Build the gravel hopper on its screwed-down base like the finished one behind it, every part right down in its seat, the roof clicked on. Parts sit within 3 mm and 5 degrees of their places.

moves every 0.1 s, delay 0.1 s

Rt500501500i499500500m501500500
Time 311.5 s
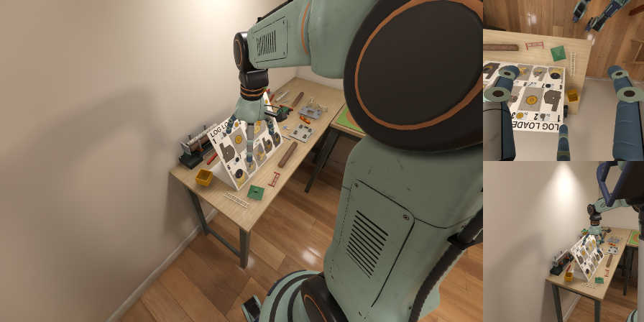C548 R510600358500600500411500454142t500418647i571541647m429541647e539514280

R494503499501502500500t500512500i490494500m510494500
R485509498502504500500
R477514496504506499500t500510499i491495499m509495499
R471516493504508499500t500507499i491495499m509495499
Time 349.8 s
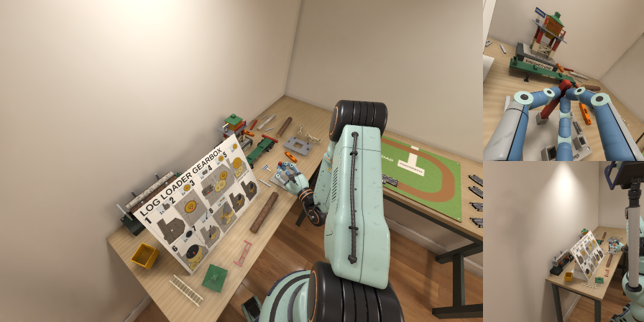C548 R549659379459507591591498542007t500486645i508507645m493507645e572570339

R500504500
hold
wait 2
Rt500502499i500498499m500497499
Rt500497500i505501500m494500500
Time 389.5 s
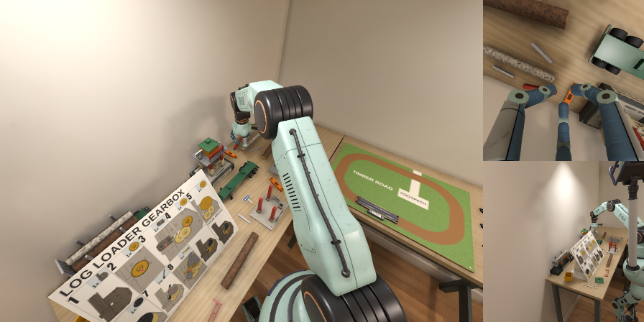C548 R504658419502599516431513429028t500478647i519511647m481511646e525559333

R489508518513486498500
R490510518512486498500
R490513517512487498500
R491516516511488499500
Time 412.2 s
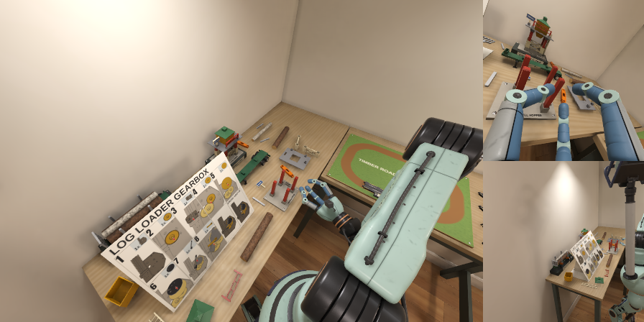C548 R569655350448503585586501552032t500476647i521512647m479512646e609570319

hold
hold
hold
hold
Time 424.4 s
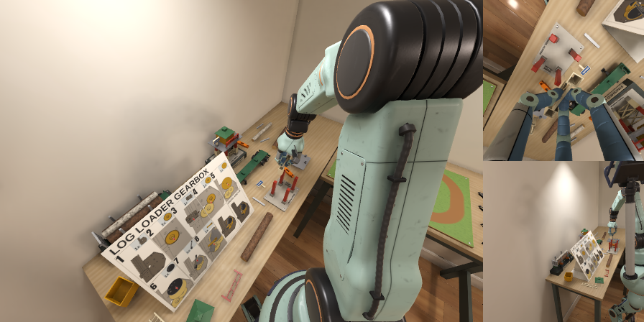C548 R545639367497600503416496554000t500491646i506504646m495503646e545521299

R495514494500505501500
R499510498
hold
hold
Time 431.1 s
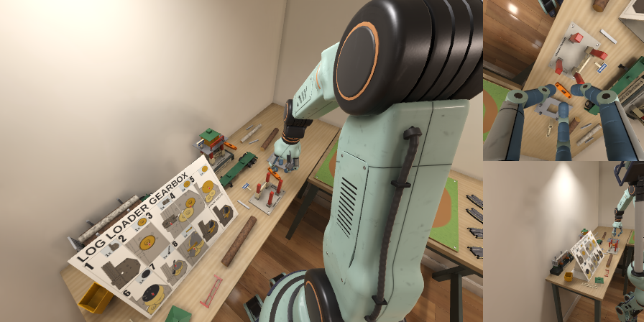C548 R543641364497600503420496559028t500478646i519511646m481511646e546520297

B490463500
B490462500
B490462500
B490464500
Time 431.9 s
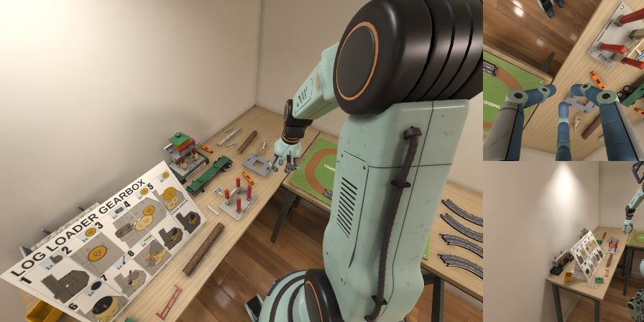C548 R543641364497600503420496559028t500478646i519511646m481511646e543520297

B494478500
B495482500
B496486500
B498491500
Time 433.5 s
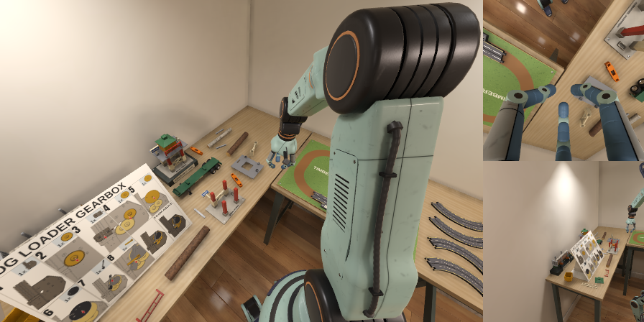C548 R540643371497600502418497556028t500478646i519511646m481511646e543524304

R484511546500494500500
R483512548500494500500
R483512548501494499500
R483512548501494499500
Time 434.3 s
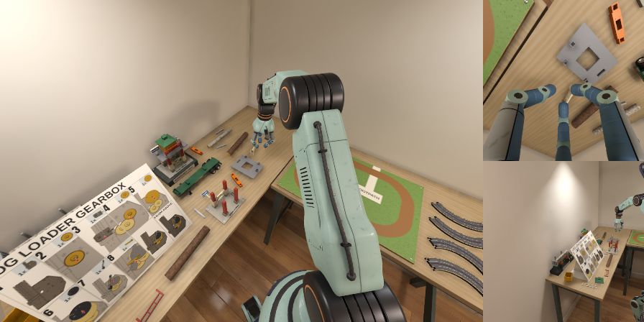C548 R527651409498600499409499542028t500478646i519511646m481511646e536554333

R487512536501496499500
R491518527501497500500
R494524519501498500500
R496524511
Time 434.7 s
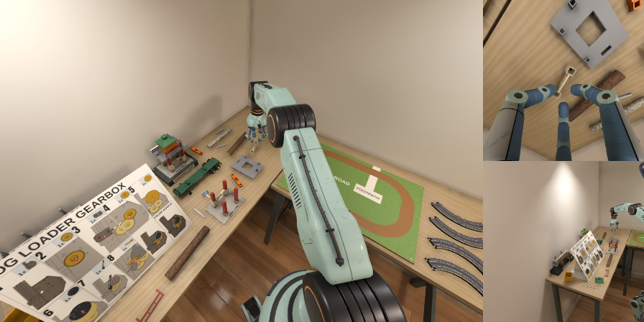C548 R521658426500600499407500536028t500478646i519511646m481511646e534577343

R498519504
R500511501
hold
R500500500
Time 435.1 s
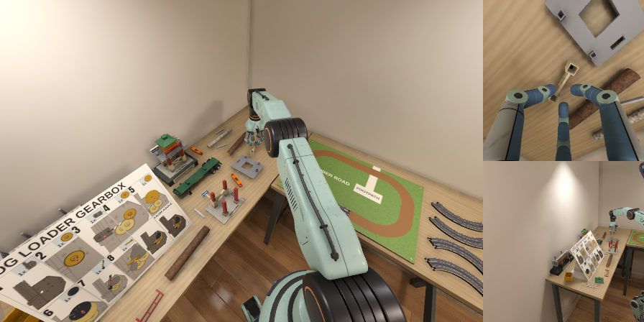C548 R520666429500600500406500535028t500478646i519511646m481511646e533587345

hold
hold
R499508498
R499515495
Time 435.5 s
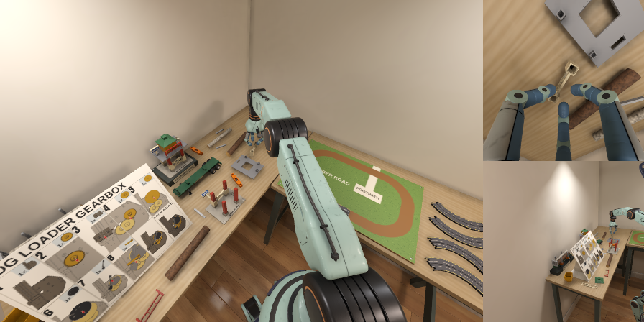C548 R520666429500600500406500535028t500478646i519511646m481511646e533587345

R499517496
R499515499
R500513500
R500509500
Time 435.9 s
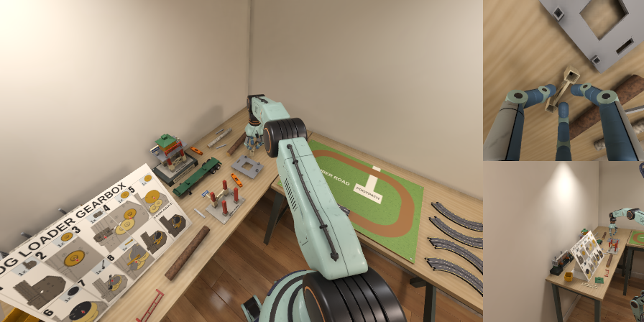C548 R519673428500600500406500535028t500478646i519511646m481511646e533588345

R500504500
R500501500
hold
Rt500504500i496498500m504498500
hold
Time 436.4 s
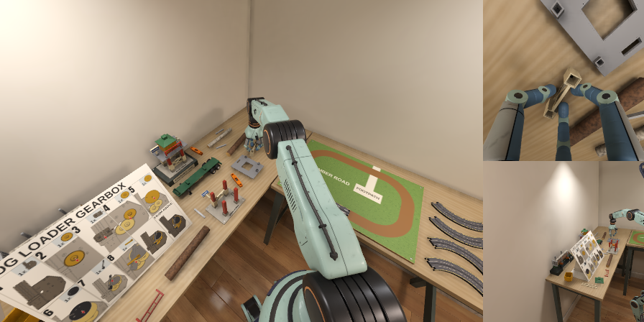C548 R519675428500600500406500535028t500478646i519511646m481511646e533589346

Rt500504500i496498500m504497500
Rt500504500i496497500m504497500
Rt500504500i496497500m504497500
Rt500504500i496497500m504498500
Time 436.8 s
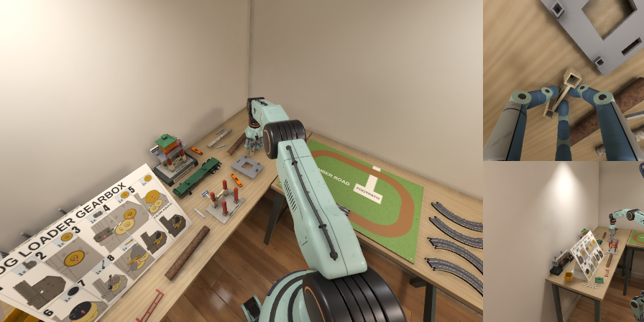C548 R520675428500600500406500535018t500483646i514508647m485508647e533589345

Rt500504500i495498500m505498500
Rt500504500i495498500m505498500
Rt500504500i495498500m505497500
Rt500501500i495497500m505497500
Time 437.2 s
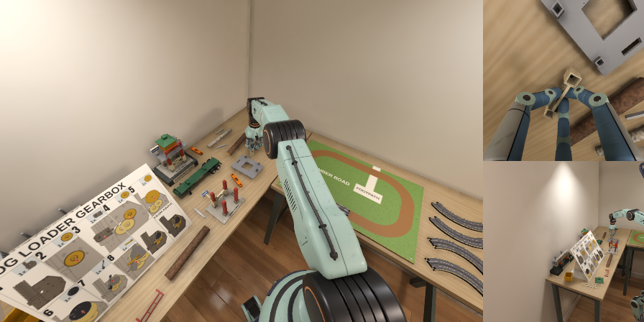C548 R519675428500600500406500535007t500488646i509506647m491506647e533589345

Ri499498499m501499499
Rt500505498i494496496m506496496
Rt500509495i489493492m510494492
Rt500511494i487492491m513492491
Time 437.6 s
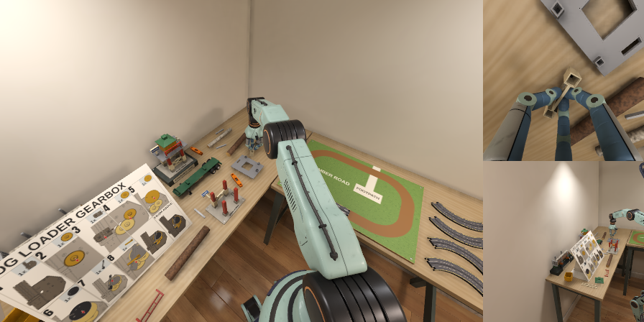C548 R519675428500600500406500535003t500488647i507505647m493504647e533589345

R500497500
R500491500t500510495
R500484500
R500476500
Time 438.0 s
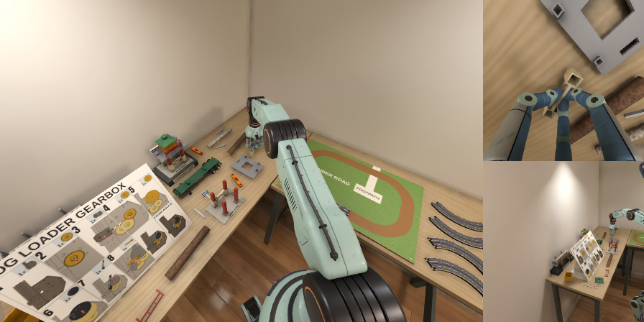C548 R519674428500600500406500535000t500490646i506504646m495503645e533588345

R500471500
R500469500
R500477500
R500489500
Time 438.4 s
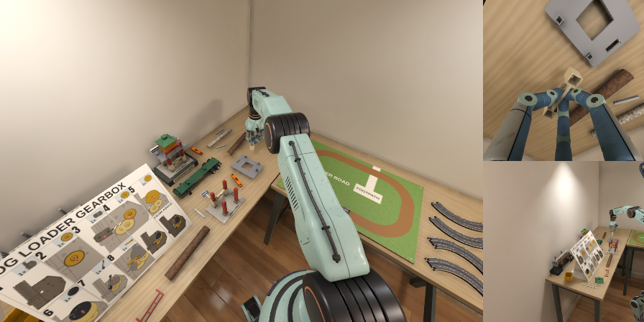C548 R519662428500600500406500535000t500490646i506504646m495503645e533581344

hold
hold
hold
R498496493
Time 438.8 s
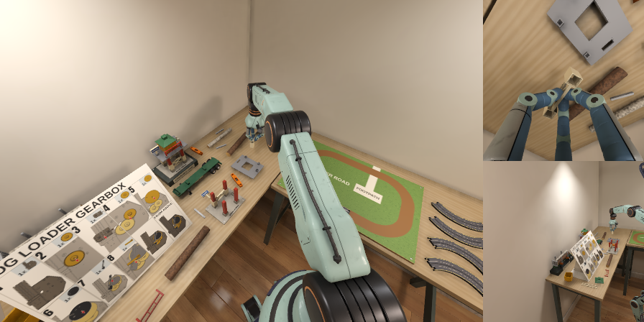C548 R519659428500600500406500535000t500490646i506504646m495503645e533581344

R496492486500501500500
R492487476500502500500
R489484467500503501500
R487481458500504501500
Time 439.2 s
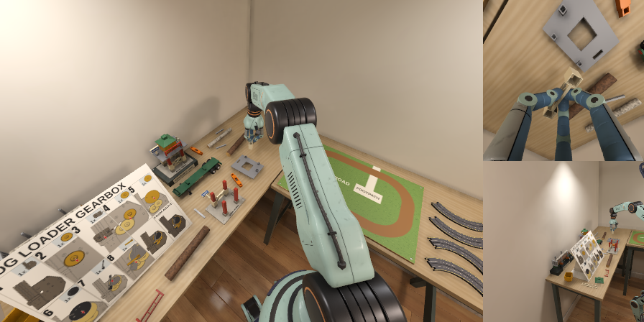C548 R517655420500600500407500537000t500490646i506504646m495503645e532569340

R485481452500504501500
R485483450499504500500
R485484450499504500500
R484485450499505501500
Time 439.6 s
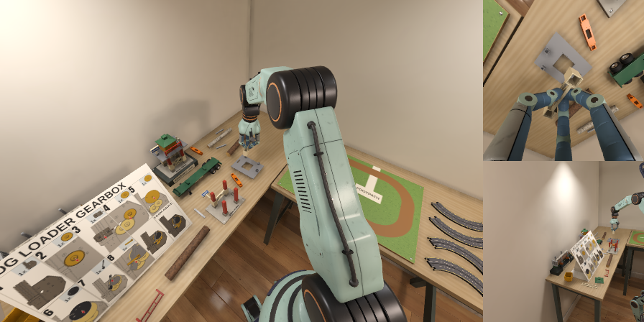C548 R511648400499600501409499542000t500490646i506504646m495503645e530547326

R484487450499505501500
R484489450499505501500
R484490449499504501500
R483491449499504501500
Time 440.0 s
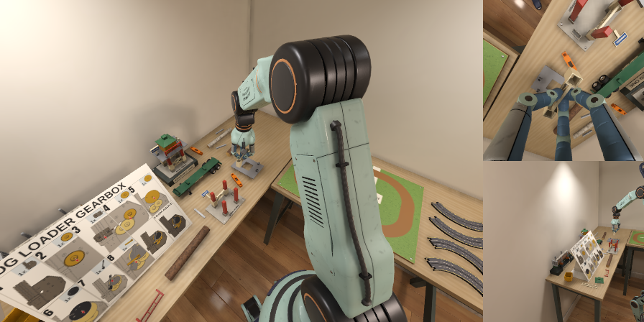C548 R504642378497600502413497549000t500490646i506504646m495503645e529532311

R483493448499505501500
R483495448499505501500
R484497450499504501500
R485501453499504501500
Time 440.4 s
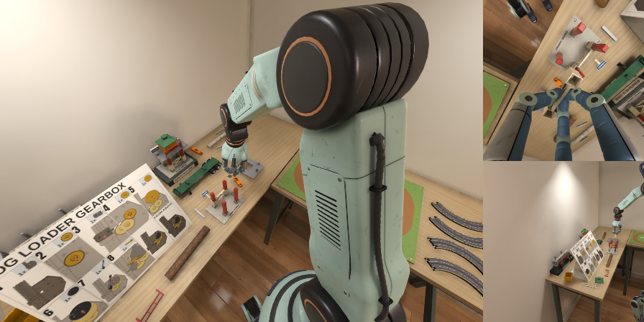C548 R497639359496600502416496554000t500490646i506504646m495503645e529522296

R487506460499504500500
R492511475
R496514489
R499511497499500501500
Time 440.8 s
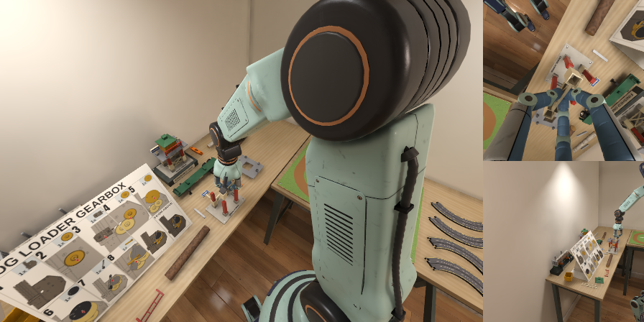C548 R492642342496600502419496558000t500490646i506504646m495503645e529519289

hold
hold
hold
R500504500
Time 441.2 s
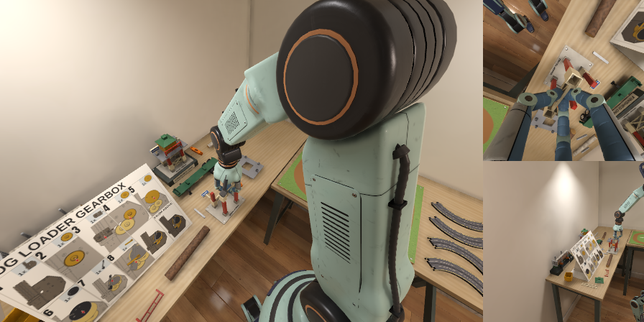C548 R492644341495600501419496558000t500490646i506504646m495503645e528519290

R500508499
R500508499
R500507500
R500507500
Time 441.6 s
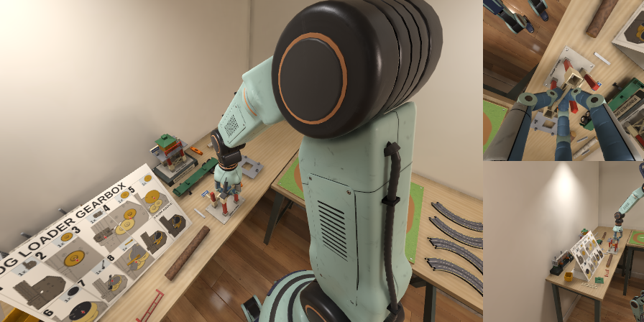C548 R492647341495600501419496558000t500490646i506504646m495503645e527520291

R500508500
R500511500
R500514500
R501518500
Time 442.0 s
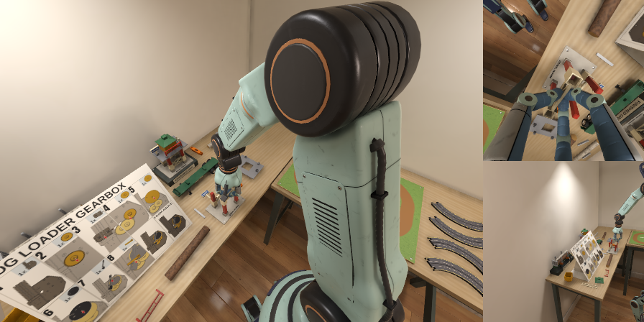C548 R492651341495600501419496558000t500490646i506504646m495503645e525522293

R501521500
R500522500
R500522500
R500520500
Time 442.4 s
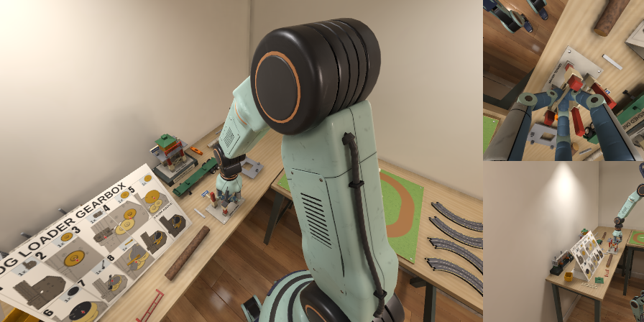C548 R492661341495600501419496558000t500490646i506504646m495503645e522526298

R500517500
R500512500
R500509500
R500507500
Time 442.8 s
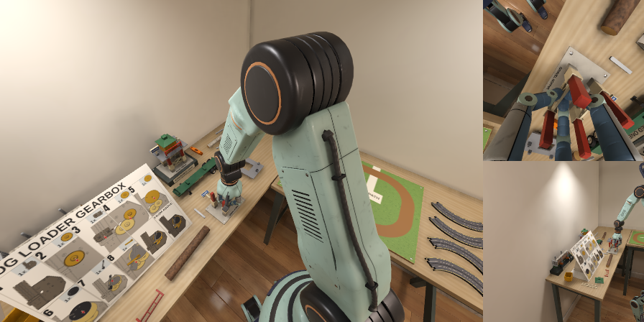C548 R492667341495600501419496558000t500490646i506504646m495503645e519529303

R500506500
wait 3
Rt500508496i490493493m510494494
Rt500501498i498498497m502499497
Rt500493500i507504500m492504500
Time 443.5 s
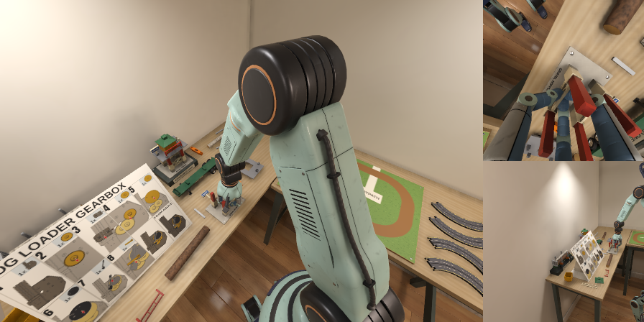C548 R492669341495600501419496558000t500491646i506504646m495503645e518531304

Rt500491501i510505501m489506501
R500501500t500491502i510505502
Rt500496501i506503501
hold
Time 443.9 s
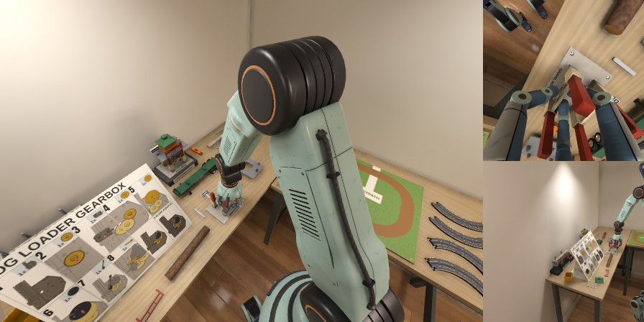C548 R492669341495600501419496558015t500483646i513508646m487507645e518531305

hold
R500497500
R500491500
R500484500
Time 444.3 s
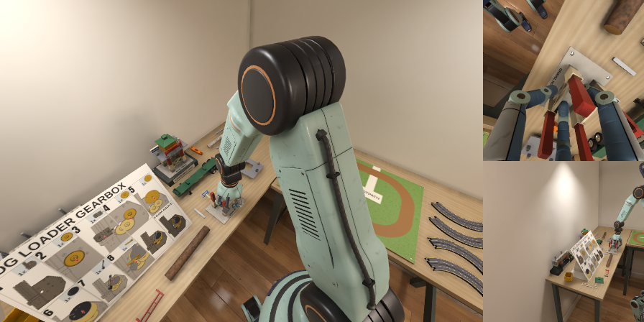C548 R492669341495600501419496558022t500480647i517510646m484509646e518531304

R500477500
R500472500
R500468500
R500469500
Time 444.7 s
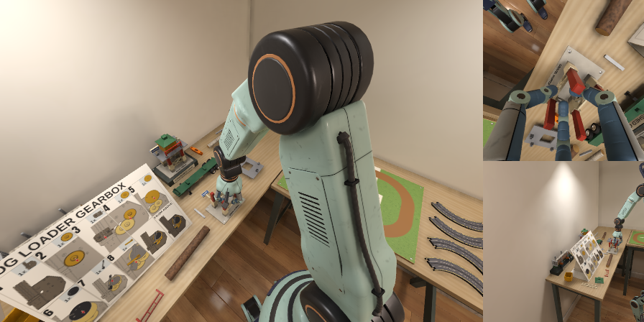C548 R492660341495600501419496558023t500480647i517510646m484509646e522526299

R500474500
R500483500
R499492500
hold
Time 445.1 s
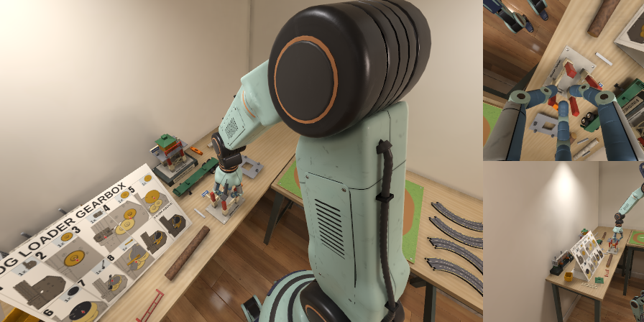C548 R492649341495600501419495558023t500480647i517510646m484509646e526521292

hold
hold
R496495495500498500500t500489500i510506500m490506500
R490492488500495500500
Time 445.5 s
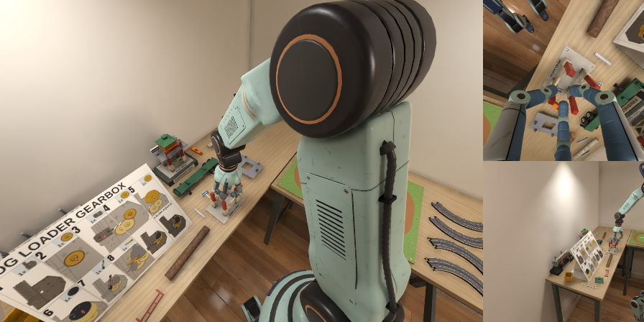C548 R492648341495600501419496558023t500480647i517510646m484509646e527521292

R481494476500491499500
R473499467500487499500
R468504462500484500500t500499500
R466506459500483500500
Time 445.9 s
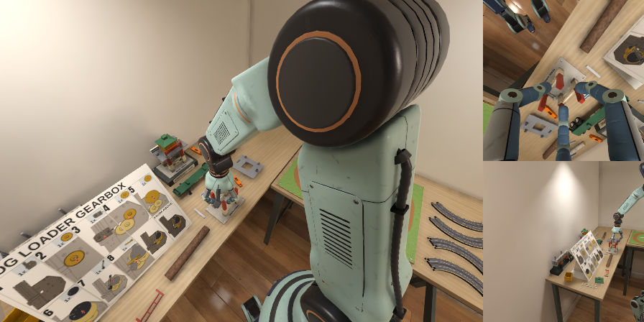C548 R484646331496600501412496547044t500470647i526515647m474515646e525519287

R466506457500483500500
R466506458500483500500
R465507458500483500500
R465506459499483500500
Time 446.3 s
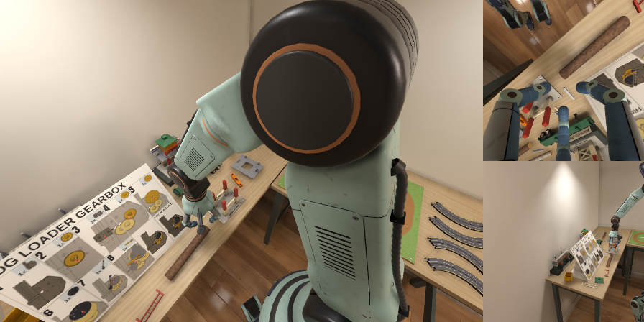C548 R471648316497600501404497527045t500469647i527516647m474515646e519520282

R465506458499483500500
R466507458500483500500
R465507458500483500500
R466506459499483500500
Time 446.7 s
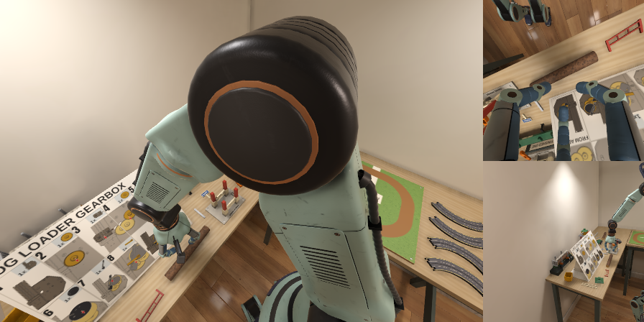C548 R454651295498600501400498498045t500469647i527516647m474515646e509522278

R466506459499483501500
R466506458500483501500
R466506458500483500500
R465507458499483500500
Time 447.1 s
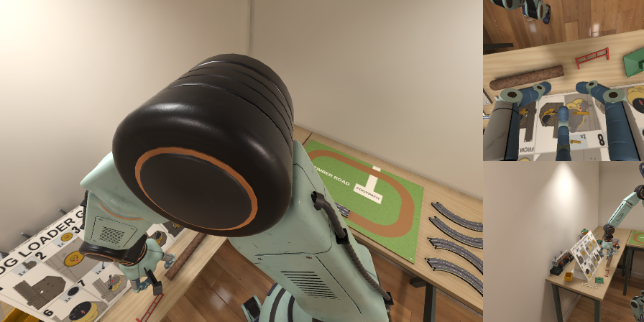C548 R440654277498600500404498472045t500469647i527516647m474515646e499527271

R465507459499483500500
R466506459500484500500
R467506459500484500500
R466507458500483500500
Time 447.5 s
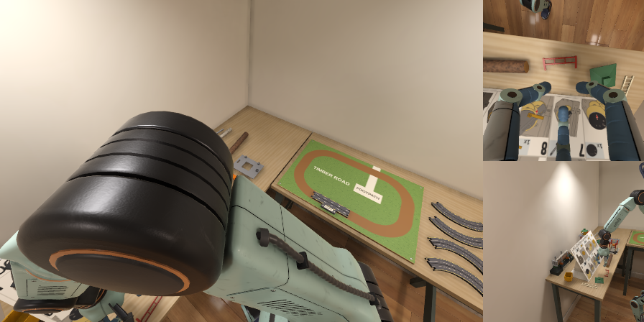C548 R425657259499600500414499449045t500469647i527516647m474515646e488534263

R465507458500483500500
R465507459500483500500
R466508459499483500500
R468511460499484501500
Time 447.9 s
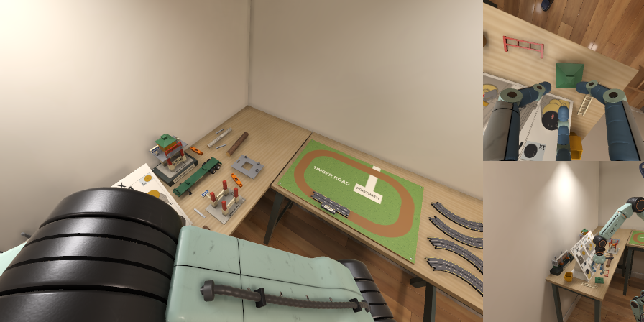C548 R410660240500600501430501429045t500469647i527516647m474515646e477544253

R471517464500486501500
R477522472500489500500
R486523484500493500500
R495520495
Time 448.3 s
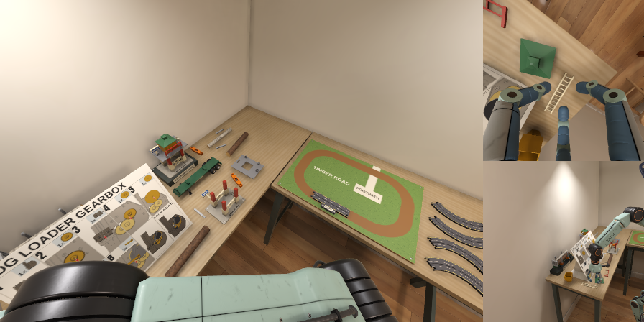C548 R399665227501600501445501417045t500469647i527516647m474515646e468558244

R500511500
R501504501
hold
hold
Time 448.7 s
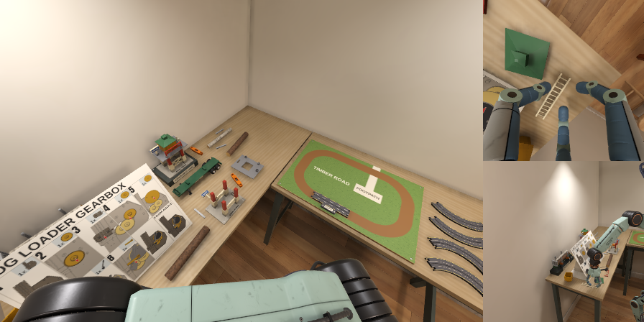C548 R396672224501600500448501415045t500469647i527516647m474515646e466562243

hold
R502505500
R505511500
R504513500
R501511500
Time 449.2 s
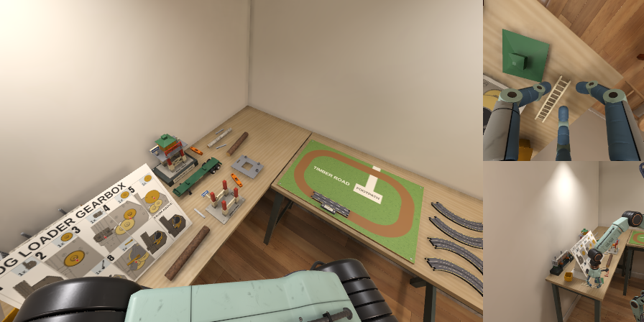C548 R397675224501600500448501415045t500469647i527516647m474515646e466562243

R500510500
R500508500
hold
hold
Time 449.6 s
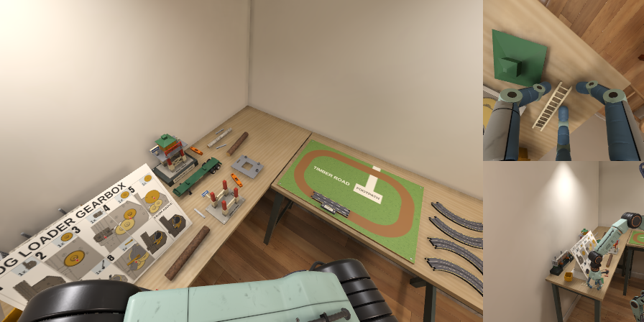C548 R398679224501600500448501415045t500469647i527516647m474515646e465565242

R500500500t500506500i496497500m504498500
hold
Rt500506500i496497500
Rt500506500i496498500m504498500
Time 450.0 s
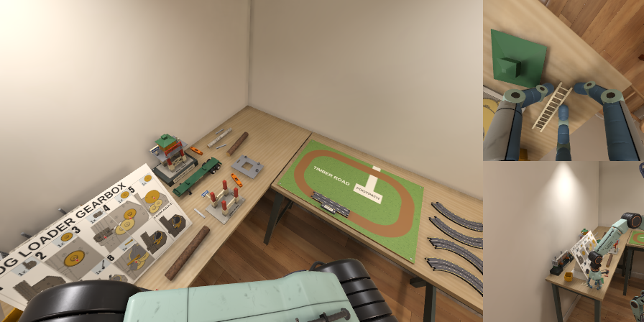C548 R398679224501600500448501415037t500474647i523513647m477514646e465565242

Rt500506500i496498500m504498500
Rt500506500i496498500m504498500
Rt500501499i496497500m504497500
Rt500500499i500500499m504497500
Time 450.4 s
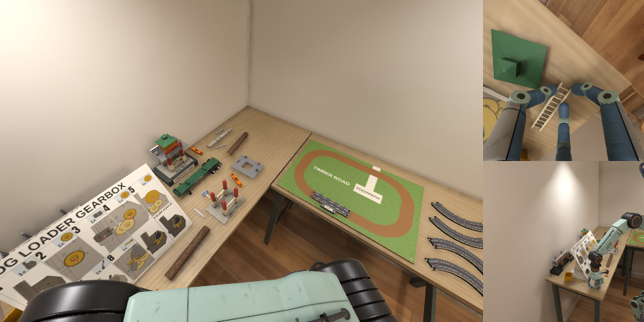C548 R398679224500600500448501415028t500480647i520512647m480512646e465565242

Ri501500499m504497500
Rm504497500
Rm504497500
Rm505496500
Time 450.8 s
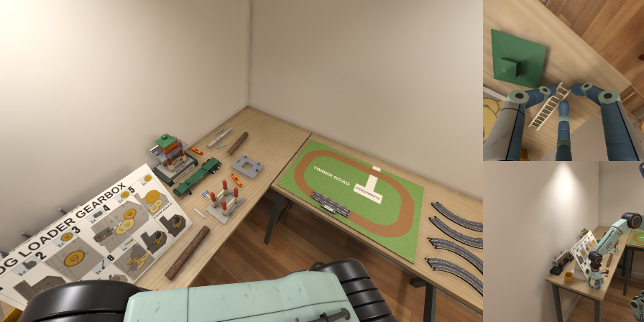C548 R398679224500600500448501415027t500479647i520512646m484510647e465565242

Rm505496500
Rm506496499
Rt500501500m506495499
Rm506495499
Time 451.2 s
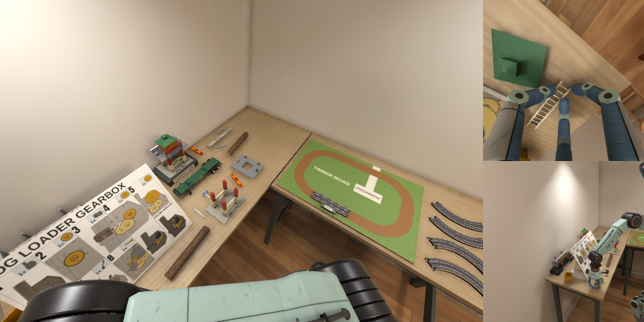C548 R398679224500600500448501415024t500478647i521512646m488508648e465565242

Rm506495499
Rm506494499
Rt500504498i497499499m505495496
Rt500508497i493496497m508493494
